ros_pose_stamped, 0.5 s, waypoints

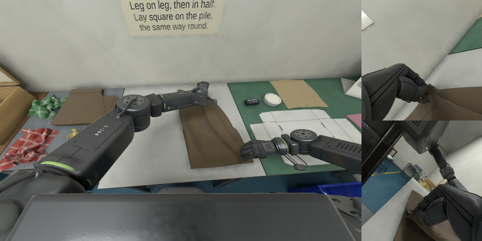R 273 -263 834, -3 49 -87, -5 87 49, 0, tips 13 30 104, 18 40 105, 3 40 106, -11 39 102, -23 40 92. L 670 -146 827, 42 -13 -90, -86 26 -44, 0, tips 17 -41 102, 18 -49 107, 5 -37 103, -10 -38 102, -23 -40 92. Base. Head 0 56. Camera 124 -3 1335, 56 0 -83, 0 -100 0
right_pose: {position: {x: 0.2733, y: -0.2629, z: 0.8344}, orientation: {x: 0.030, y: -0.967, z: -0.253, w: 0.009}}
right_gripper: {position: 0.0000}
right_thumb: {thumb_x: 0.0133, thumb_y: 0.0301, thumb_z: 0.1038}
right_index: {index_x: 0.0184, index_y: 0.0402, index_z: 0.1049}
right_middle: {middle_x: 0.0027, middle_y: 0.0397, middle_z: 0.1060}
right_ring: {ring_x: -0.0107, ring_y: 0.0391, ring_z: 0.1021}
right_little: {little_x: -0.0229, little_y: 0.0400, little_z: 0.0920}
left_pose: {position: {x: 0.6696, y: -0.1458, z: 0.8273}, orientation: {x: -0.580, y: 0.783, z: -0.180, w: 0.135}}
left_gripper: {position: 0.0000}
left_thumb: {thumb_x: 0.0173, thumb_y: -0.0409, thumb_z: 0.1019}
left_index: {index_x: 0.0178, index_y: -0.0494, index_z: 0.1069}
left_middle: {middle_x: 0.0049, middle_y: -0.0375, middle_z: 0.1029}
left_ring: {ring_x: -0.0101, ring_y: -0.0377, ring_z: 0.1024}
left_little: {little_x: -0.0235, little_y: -0.0396, little_z: 0.0918}
base: {forward: 0.0000, left: 0.0000, turn_left: 0.000}
head: {pan: -0.003, tilt: 0.978}

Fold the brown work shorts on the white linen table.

right_pose: {position: {x: 0.2731, y: -0.2815, z: 0.8152}, orientation: {x: 0.025, y: -0.970, z: -0.242, w: 0.009}}
right_thumb: {thumb_x: 0.0191, thumb_y: 0.0706, thumb_z: 0.0776}
right_index: {index_x: 0.0137, index_y: 0.0162, index_z: 0.0899}
right_middle: {middle_x: 0.0053, middle_y: 0.0264, middle_z: 0.0975}
right_ring: {ring_x: -0.0105, ring_y: 0.0390, ring_z: 0.1026}
right_little: {little_x: -0.0228, little_y: 0.0399, little_z: 0.0920}
left_pose: {position: {x: 0.6702, y: -0.1568, z: 0.8114}, orientation: {x: -0.582, y: 0.783, z: -0.174, w: 0.131}}
left_gripper: {position: 0.0005}
left_thumb: {thumb_x: 0.0196, thumb_y: -0.0725, thumb_z: 0.0783}
left_index: {index_x: 0.0156, index_y: -0.0201, index_z: 0.0913}
left_middle: {middle_x: 0.0039, middle_y: -0.0309, middle_z: 0.0988}
left_ring: {ring_x: -0.0100, ring_y: -0.0376, ring_z: 0.1024}
left_little: {little_x: -0.0234, little_y: -0.0395, little_z: 0.0918}
base: {forward: 0.0000, left: -0.0005, turn_left: -0.001}
head: {pan: -0.005, tilt: 0.978}
